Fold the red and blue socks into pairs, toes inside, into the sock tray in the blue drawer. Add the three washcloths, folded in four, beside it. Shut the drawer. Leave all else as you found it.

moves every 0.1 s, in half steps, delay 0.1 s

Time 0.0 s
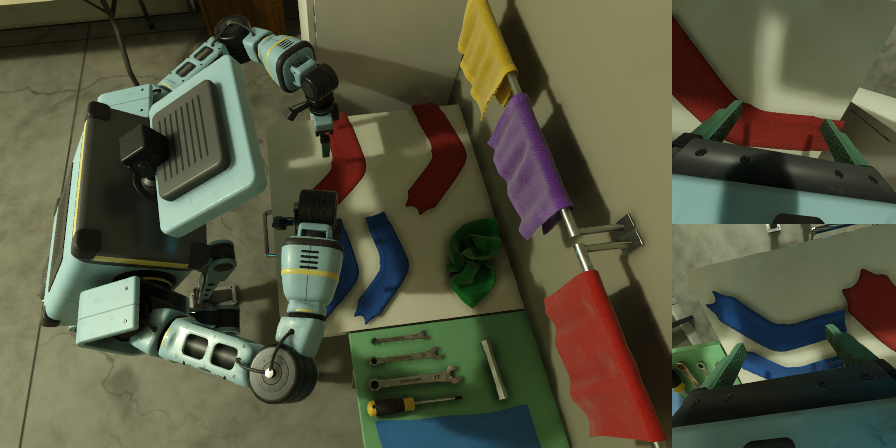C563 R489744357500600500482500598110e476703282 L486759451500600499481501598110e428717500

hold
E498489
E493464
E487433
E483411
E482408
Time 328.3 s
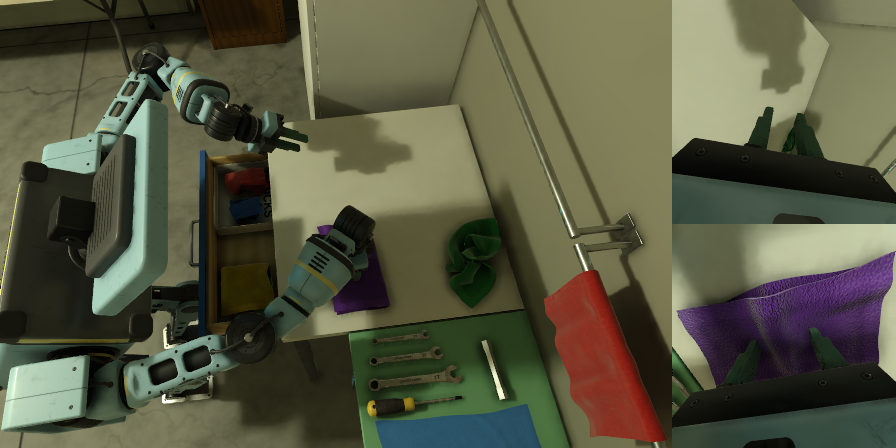C563 R508769359500600500480500598068e457723301 L475739431580558515557418511030e377720477

hold
hold
hold
R500508498500500502494
hold
hold
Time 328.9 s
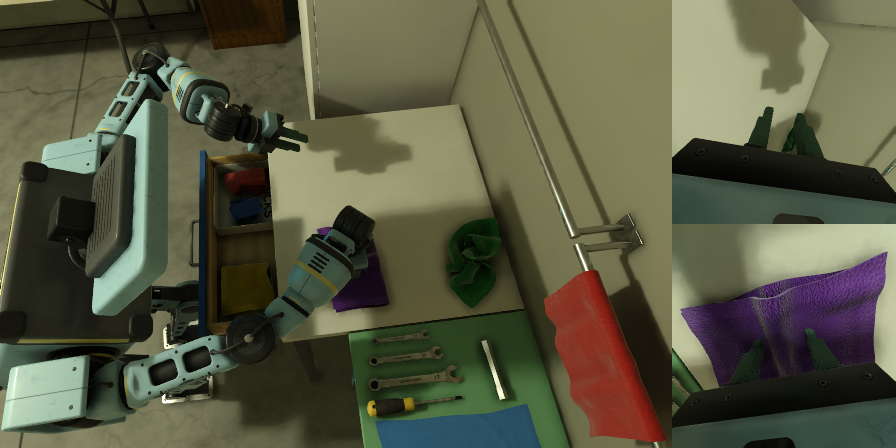C563 R507769359501600500480500598057e457723301 L475739431580558515557418511030e377720477

hold
R500508500500500500494
hold
hold
hold
R500508498498502502494
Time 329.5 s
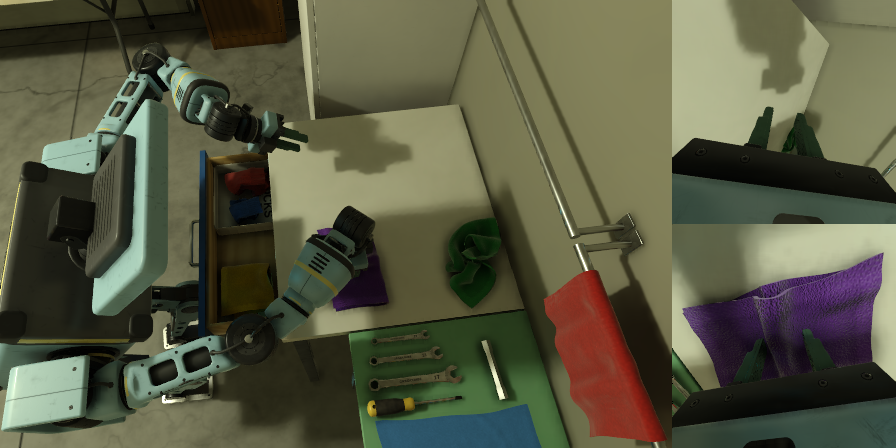C563 R507769359501600500480500598051e458723301 L475739431580558515557418511030e377720477

hold
R500508500500500500500
hold
R500508498500500500494
hold
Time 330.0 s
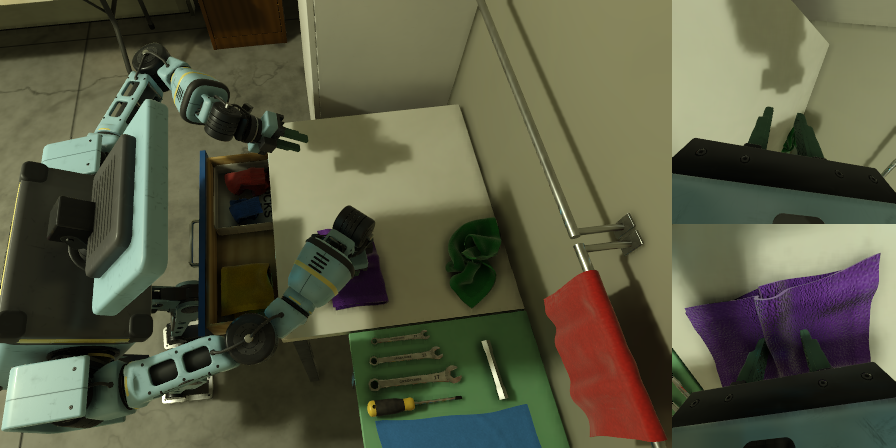C563 R507769359501600500480500598045e457723301 L475739431580558515557418511030e377720477

hold
hold
R500508500500500502494
hold
hold
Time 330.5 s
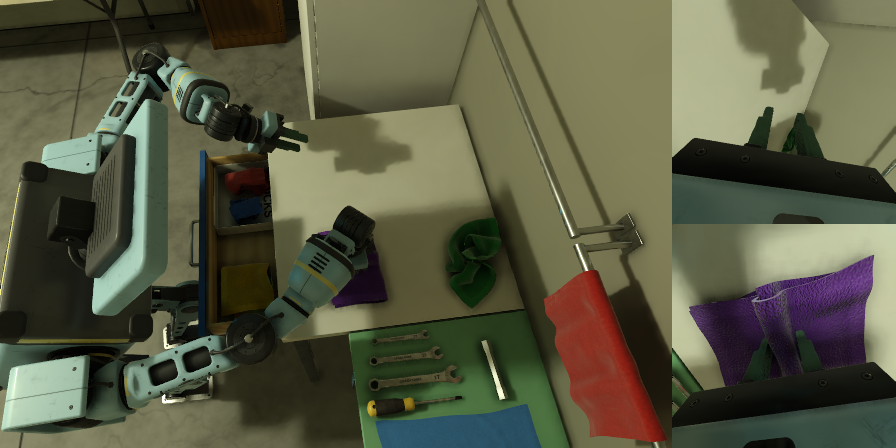C563 R508769359501600500480500598034e457723301 L475739431580558515557418511030e377720477

hold
R500508500500500500494
hold
R500508498
hold
R500508498500500502494
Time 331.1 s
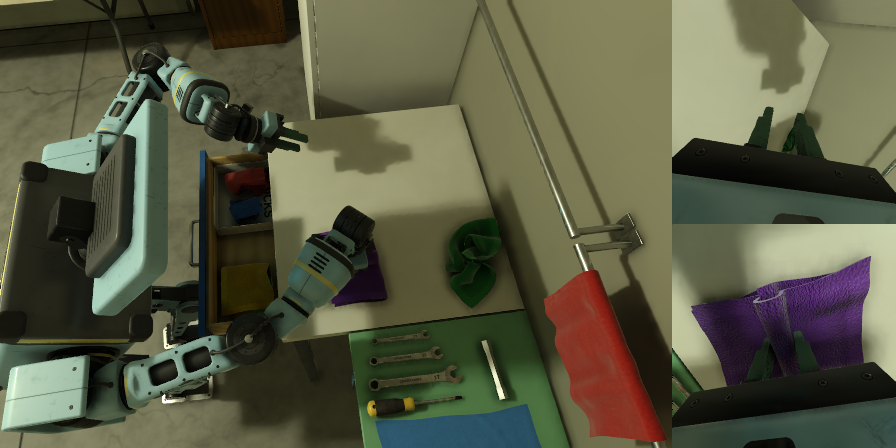C563 R507769359501600500480500598028e458723301 L475739431580558515557418511030e377720477

hold
hold
hold
R500508500498500500494
hold
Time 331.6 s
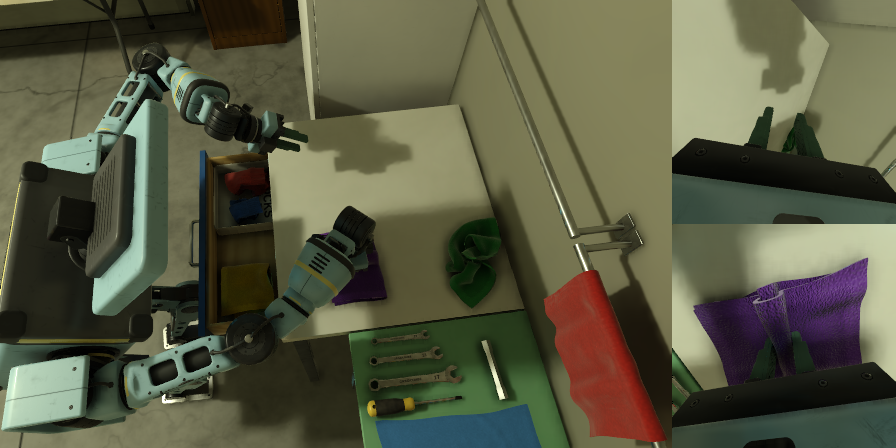C563 R508769359500600500480500598018e457723301 L475739431580558515557418511030e377720477

hold
hold
R500508498500500502492
hold
hold
